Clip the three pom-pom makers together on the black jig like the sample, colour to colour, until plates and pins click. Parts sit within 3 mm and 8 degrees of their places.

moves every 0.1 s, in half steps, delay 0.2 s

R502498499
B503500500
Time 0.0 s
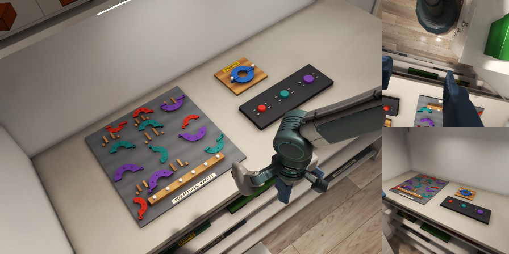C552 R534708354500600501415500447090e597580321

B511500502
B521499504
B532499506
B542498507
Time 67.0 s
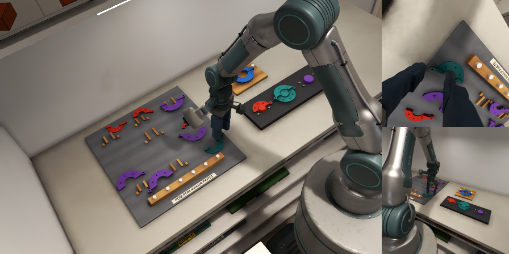C552 R494757439490598483448480417040e547620411

R504498499
hold
hold
hold
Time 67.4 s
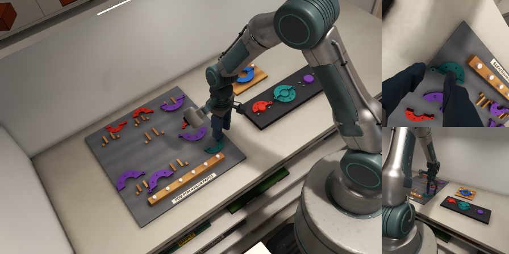C552 R494757439490598483448480417040e547620411

R502502494
R503506490500498500500
R501510490
R500510492
R501512496
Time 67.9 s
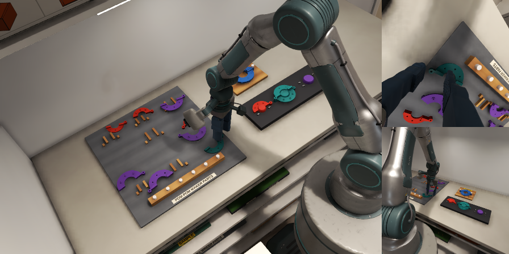C552 R494758438490598483449480417040e546620411

R502514499
R504512501
R504508501500500500496
R504504501
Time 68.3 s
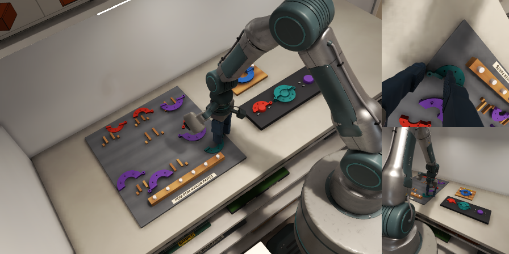C552 R494762437490598483449480417040e545622412

R502502501
R502504501
hold
R502502501499500502494
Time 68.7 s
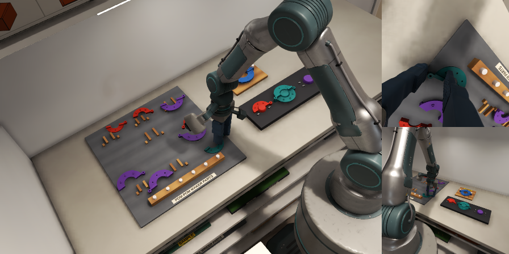C552 R494763437490598483448480417036e544622413

hold
hold
hold
R501490498500500500496
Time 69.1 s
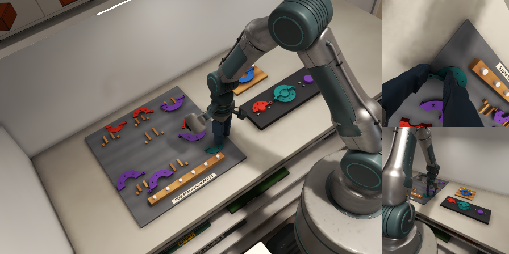C552 R494763438489598483449480417033e544622413

R502476499
R508458502
R520446510
R544444528500502500500
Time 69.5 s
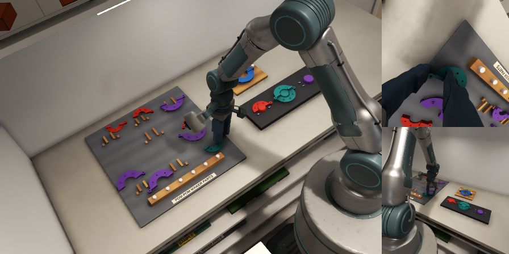C552 R494760438490598483449480417033e545621412

R570450546
R595464561500504500500
R608480571500506500500
R613492575501506498500
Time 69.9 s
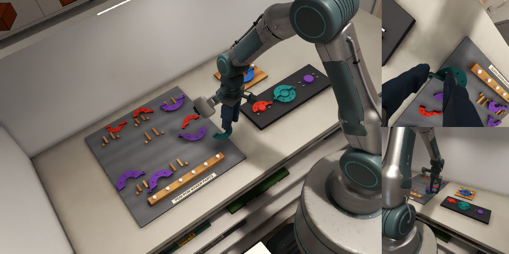C552 R505749445489598483448480417033e555616410

R615496577501506498500
R615498576501506498500
R615500576501506498500
R615500577
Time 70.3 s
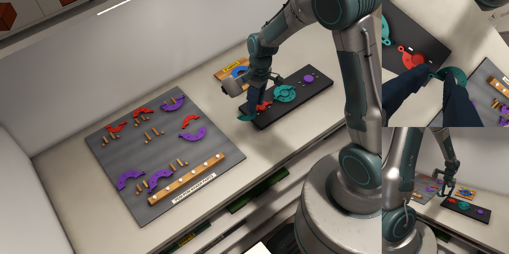C552 R528748461487598483444479420033e566614415

R613500575503504497500
R606500571503506497500
R596504564
R569512547501504498500
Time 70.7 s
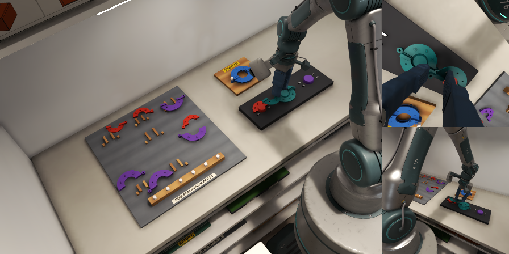C552 R552748477487598484441479422033e577615423

R543520529
R519522512
R506518502
hold
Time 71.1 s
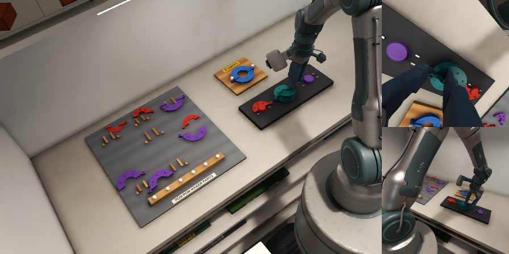C552 R565751486487598484439480424033e583619430

R499502498
hold
hold
hold
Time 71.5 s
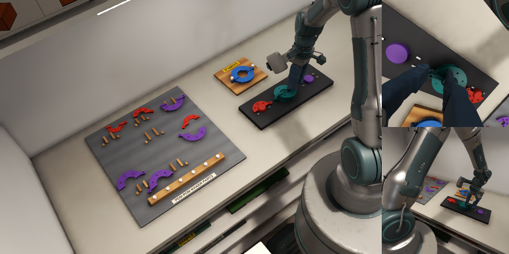C552 R565753486488598485439480423033e583620432

hold
R499496498
R497496495
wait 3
R501504498
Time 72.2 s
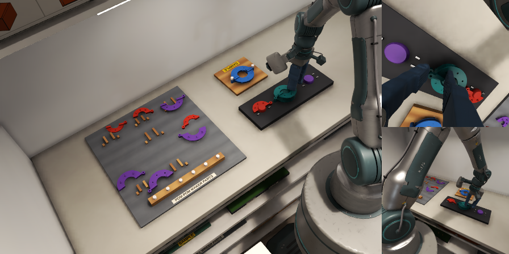C552 R565753486487598484439480423033e583620432

R501512498
R501512496
R501508498
R498504499
R496502501
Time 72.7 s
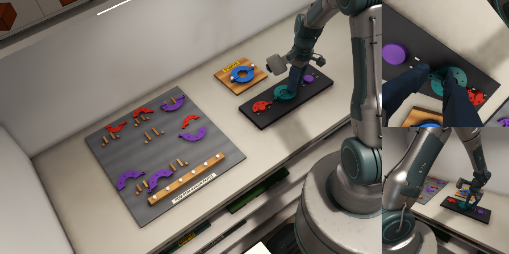C552 R565755486487598484439480423033e583621433

R496502499
R499502498
R501504496
hold
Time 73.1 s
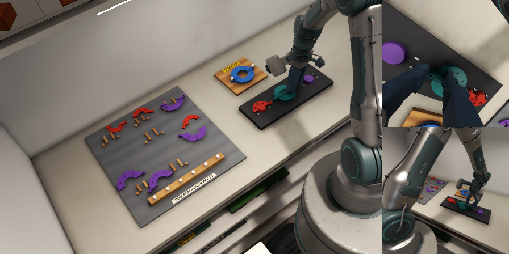C552 R565756486488598484439480423033e582622434

R501504498
hold
hold
R501500498
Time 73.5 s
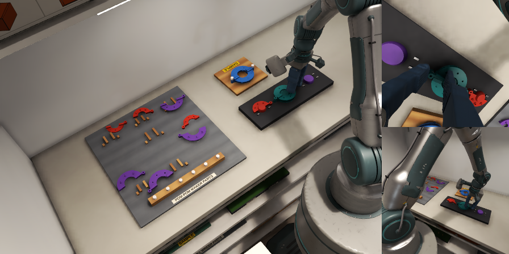C552 R565757486487598484439480423033e582622434

R501498498
hold
R499498496500500500510
R499498496500500500504
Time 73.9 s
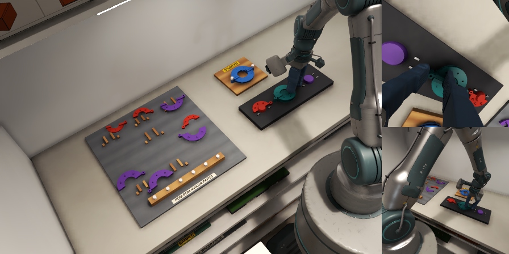C552 R565757486487598484439480423033e582622434

R501498498502500499500
R499496498509500492500
R499496496516500488500
R498494493520500483500
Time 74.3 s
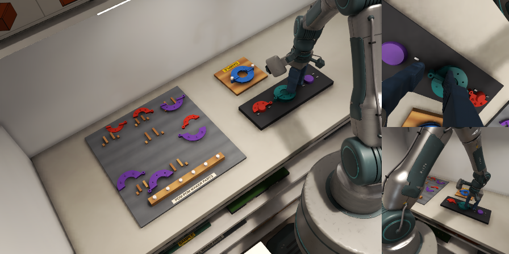C552 R565757486488598485439481423037e582622434

R499494489520500483500
R497494482516500488500
R495498476510500493500
R494500477506500495500
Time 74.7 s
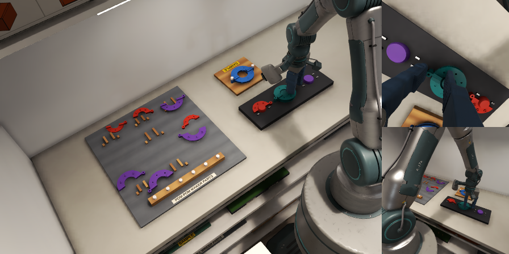C552 R564756485499600498438498422037e579618428

R497504482
R499506489
R499510496
R499518496
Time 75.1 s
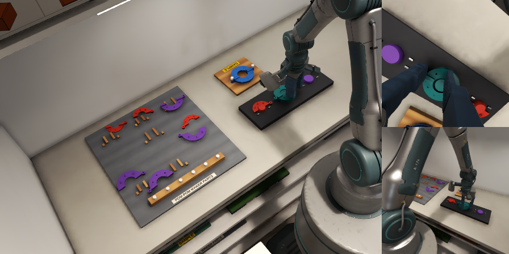C552 R564757481502600502438503422037e578616425

R499526496
R499532496
R499538496
hold
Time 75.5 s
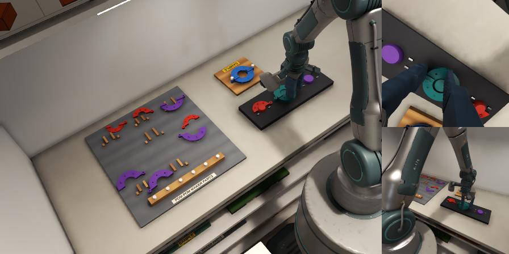C552 R564757481502600503438503422037e577616425

hold
R499530496
R499520496
R499512496
R499506496
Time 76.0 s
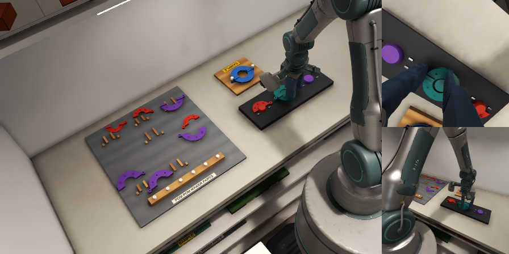C552 R564757481502600503438503422037e577617425

R499504496
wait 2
R499500496
R499496496
R499494496
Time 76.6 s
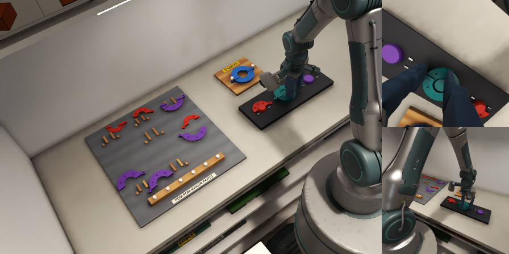C552 R563757481502600502438503422037e577616425

R499492496
R501494498
R501498498
R501502498
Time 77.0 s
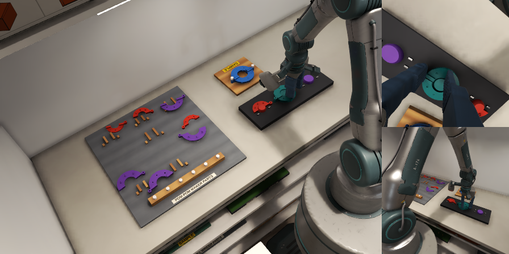C552 R563756481502600502438502422037e578616424

R501504498
R501508498
R501512498
R501518498
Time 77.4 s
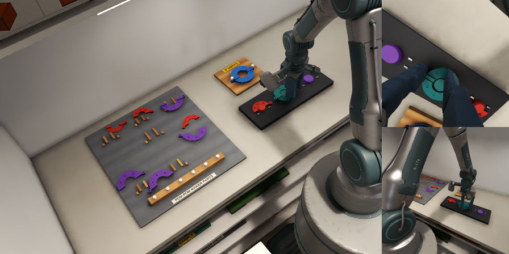C552 R563757481502600502438502422037e578616425

R501530498
R501538498
R501544498
R501546498
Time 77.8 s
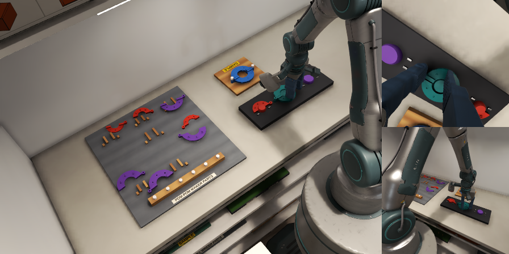C552 R563758481501600502438503422037e577617426

R501544498
R501534498
R499502504500500500500
hold
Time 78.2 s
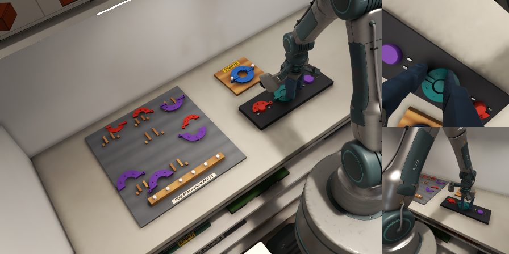C552 R563758481501600503438503422037e577617426

R499502502
hold
hold
R501492496
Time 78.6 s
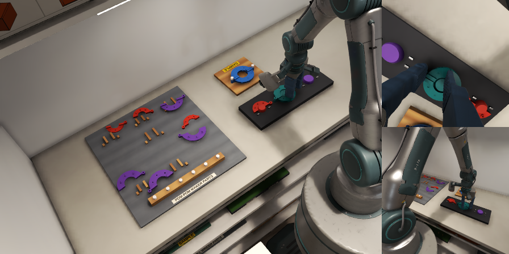C552 R563758482502600503438503422037e577617425

R499480496
R492468493
R477466487499502502500
R445476475497504503500
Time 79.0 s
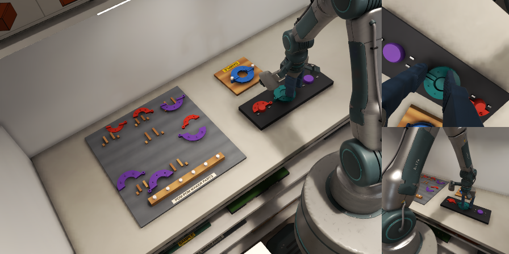C552 R563755481501600503438503422037e578616424

R415488465494506505500
R390494455493508504500
R377496449492508506506
R372498448491508508500
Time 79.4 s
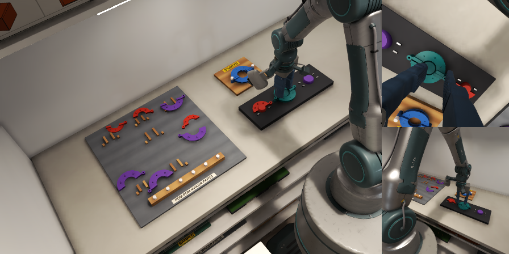C552 R550752476499600500435500424037e574614420

R370498447491510510523
R372498448491510510500
R372498448493508508520
R372498446493508508500
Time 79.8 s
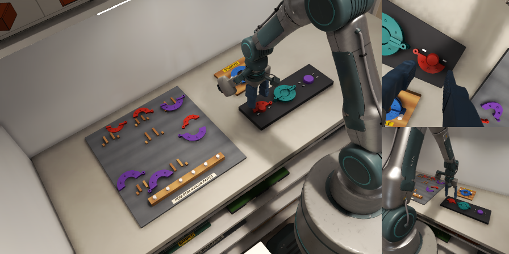C552 R523751466495600494430493429061e563616417

R370498445491510510507
R370498447491510510500
R371500450493508510500
R379500452493508510500
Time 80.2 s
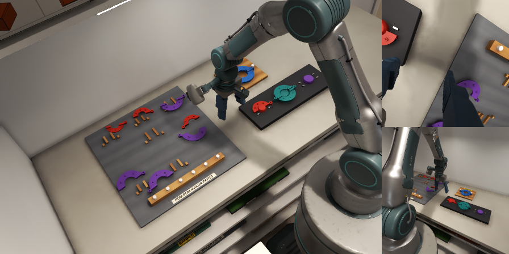C552 R496751455490599490426486434081e552619414

R394500456495508511500
R422510469495506509500
R451518482
R479520494
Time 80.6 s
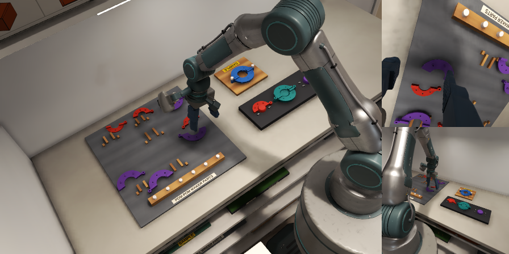C552 R472752445484598487424479439081e541624412

R494516498499502502500
R502508499
hold
hold
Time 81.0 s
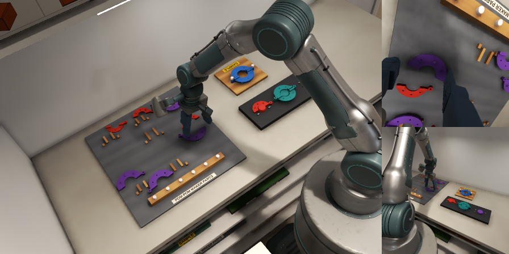C552 R467756443482597486423477440081e536628413

hold
hold
hold
R506498502
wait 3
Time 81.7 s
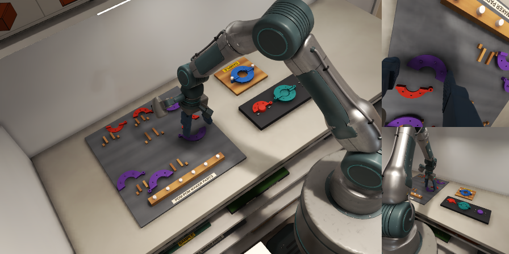C552 R468756443482597486423477440081e536628413

R502506494499500502500
R501514490
R500518492
R501516496
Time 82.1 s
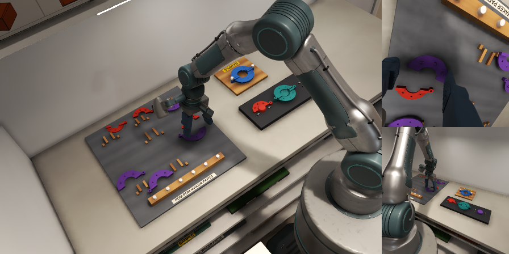C552 R468758443481597486423476440081e536628413

R502512501
R504506501
R504504501
R504502499
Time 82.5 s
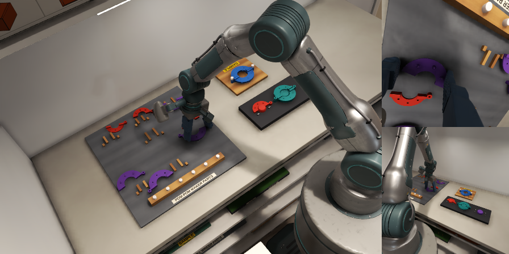C552 R467761442481597486423476440081e534630414

R504500499
hold
R504500501498500499492
hold
R502500501499500502500
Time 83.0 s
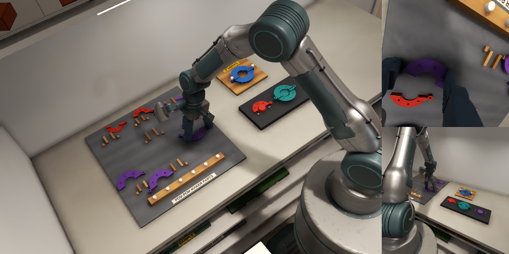C552 R468762443481597486423477440081e534630414

hold
R499500496498498501495
hold
R501500498
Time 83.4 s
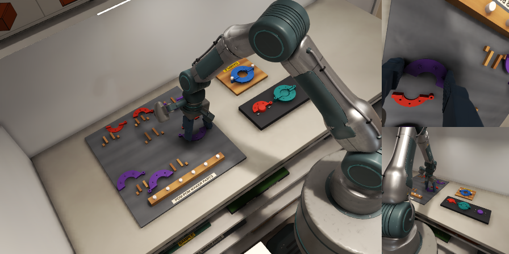C552 R468762443482597486423477440076e534630414

R501500498499500504500
hold
hold
R502490499
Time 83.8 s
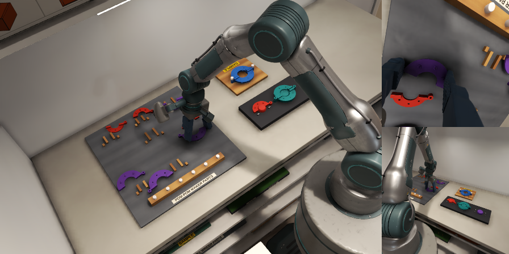C552 R468762443482597486424477440076e534630414

R502478499
R510460503
R519450508
R546450520500498500500
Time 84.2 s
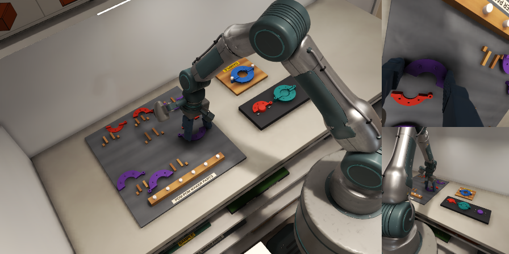C552 R468760443481597485424476440076e535629414

R574458532500496500500
R600474544500494500500
R617488549501492498500
R625496551501492498500
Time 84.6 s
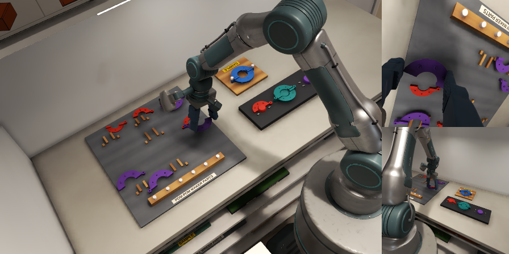C552 R476751447481597485425476439076e543623413

R626498554501492498500
R624500553501492498500
R624500553501492498500
R624500553501492498500
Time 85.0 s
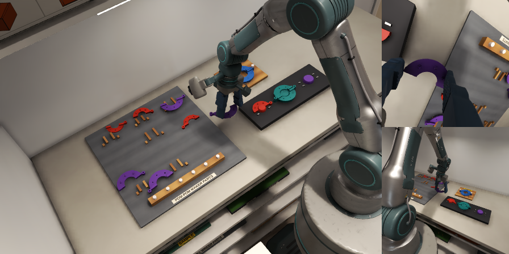C552 R501749457481597484428476435075e556618417

R626498554501492498500
R626500554501492496500
R624500553501492496500
R622500552501492498500
